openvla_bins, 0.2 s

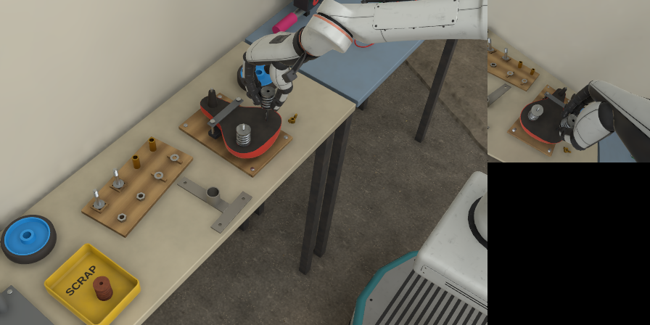R 51 -142 1414, 0 63 77, -76 -50 41, 21, tips 21 44 177, 34 84 178, 9 89 178, -14 61 79, -31 60 72. Base. Camera 1146, 0 -62 -78

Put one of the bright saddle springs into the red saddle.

128 137 140 128 128 128 12 128 128 128 128 128 128 128 128 128 128 128 128 128 128 128 128 128 128
